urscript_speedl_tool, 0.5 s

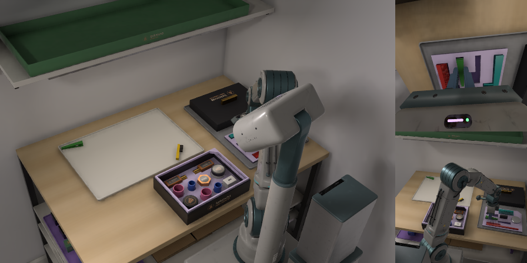R 255 1114 1297, 1 100 1, -57 0 82, 12. Base. Camera 1145, 3 63 77, 100 -4 0

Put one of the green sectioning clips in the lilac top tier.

speedl(in_tool([0.000, 0.000, 0.009, 0.00, 0.00, 0.00]), a=5)
rq_move(254)
set_base([0.000, 0.000, 0.000])
